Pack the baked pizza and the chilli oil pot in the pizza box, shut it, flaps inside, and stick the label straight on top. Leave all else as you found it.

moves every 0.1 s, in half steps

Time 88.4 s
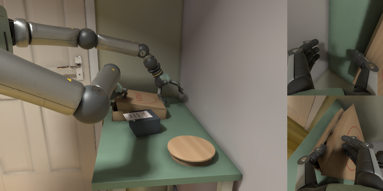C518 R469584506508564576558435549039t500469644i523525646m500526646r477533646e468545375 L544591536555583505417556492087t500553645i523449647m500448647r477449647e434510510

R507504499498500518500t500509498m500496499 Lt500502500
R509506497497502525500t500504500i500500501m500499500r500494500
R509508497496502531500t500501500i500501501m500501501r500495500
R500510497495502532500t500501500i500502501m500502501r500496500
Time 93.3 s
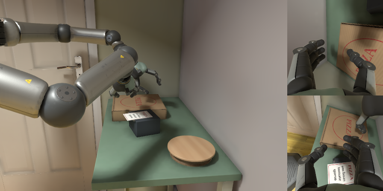C518 R483567478494564577593475528043t500469645i523530646m500530647r477530647e457539359 L511570510565576508425566494058t500542645i523465647m500466647r477466647e398504533

R591478422501520499500 L401504431503494486500t500493500i500512500m500512500r500512500
R592478423500520500500 L404506428502492484500t500490500i500512500m500512500r500512500e454508521
R590478426500520500500 L409508424502492484500t500488500i500507500m500507500r500505500
R584480429500518500500 L411510421503492483500t500488500i500506500m500506500r500506500
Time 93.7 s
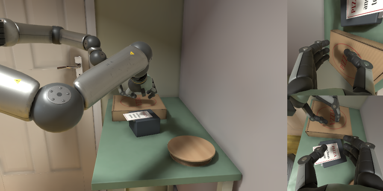C518 R503563462506564577596475513043t500469645i523530646m500530647r477530647e459536348 L491572495573567514434574491037t500532645i523477647m500477647r477477647e387506539

R568482441500516500500 L416516417503490483500t500488500i500504500m500504500
R548486460500512500500 L422520415503490480500t500497499i500504499m500503499r500504499
R526492478 L433526409505488479500t500489497i500508498m500508498r500508498e549546470
R507496490 L443532405505488476500t500498500i500501500m500501500r500501500e565566452
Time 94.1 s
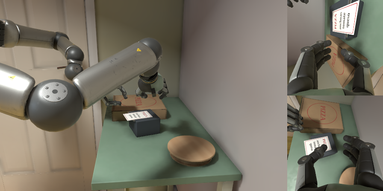C518 R512560455511563577597475507043t500469645i523530646m500530647r477530647e460534343 L476576476581554521447584488022t500523644i523483646m500483646r477483646e391514537

Re504494499 L461534404505488476500t500498500i500501500e578576437
L480542406505486476500t500490497i500504499m500504499r500503499
R499496499 L498536422505488479500t500499500i500498500m500498500r500498500
L506530445505492485500
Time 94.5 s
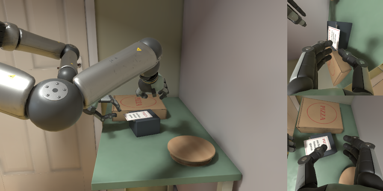C518 R513561454511564576597475507043t500469645i523530646m500530647r477530647e461533343 L473584459587540530462592487016t500518643i523484646m500484646r477483646e407529521

L508516470502496490500t500503502r500497501
L502506487
hold
hold
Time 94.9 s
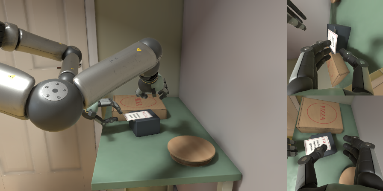C518 R512561455511564576597475507043t500469645i523530646m500530647r477530647e461533343 L474586456587537531465593487022t500521645i523481646m500481646r477481647e412531516

hold
R499498499
hold
L501498501
L503500503
hold
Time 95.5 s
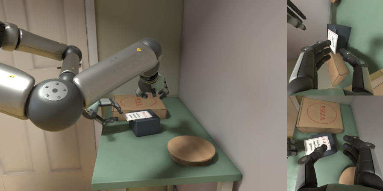C518 R513561454511564576597475507043t500469645i523530646m500530647r477530647e461533343 L474586457587538531465593487022t500521645i523481646m500481646r477481647e412530516

L497498500
hold
hold
L504500502
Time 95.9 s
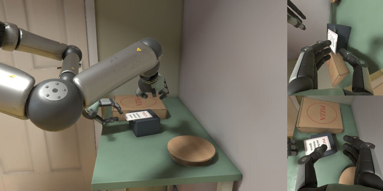C518 R513561454511564576597475507043t500469645i523530646m500530647r477530647e461533343 L474586457587538531465593487022t500521645i523481646m500481646r477481647e412530516

L511504503
L520510506
L525514509
L528510509
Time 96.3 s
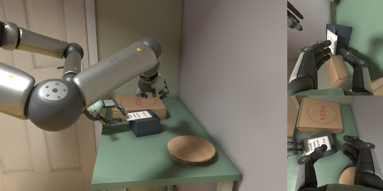C518 R513561455511564576597475507043t500469645i523530646m500530647r477530647e461533343 L478588458588537531465593487022t500521645i523481646m500481646r477481647e415526514

L525508509e524460488
L518506508
L513502505
L507500502
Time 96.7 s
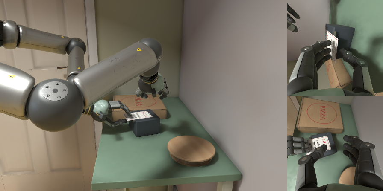C518 R513561454511564576597475507043t500469645i523530646m500530647r477530647e461533343 L483590460587537531465593487022t500521645i523481646m500481646r477481647e419520512

hold
L497498500
hold
hold
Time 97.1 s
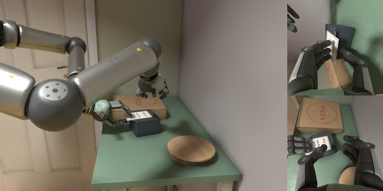C518 R513561454511564576597475507043t500469645i523530646m500530647r477530647e461533343 L484590460587537531465593487022t500521645i523481646m500481646r477481647e419520512

hold
L500498503
L501500507
L500500506
hold
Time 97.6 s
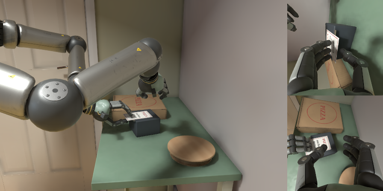C518 R513561454511564576597475507043t500469645i523530646m500530647r477530647e461533343 L484590461587537531465593487022t500521645i523481646m500481646r477481647e420518512

hold
Lt500497501i500502501m500502501r500502501
Lt500494499m500506498
Lt500493499
Lt500493498i500502500m500506498r500503500
Lt500493499i500502501m500505498r500503500
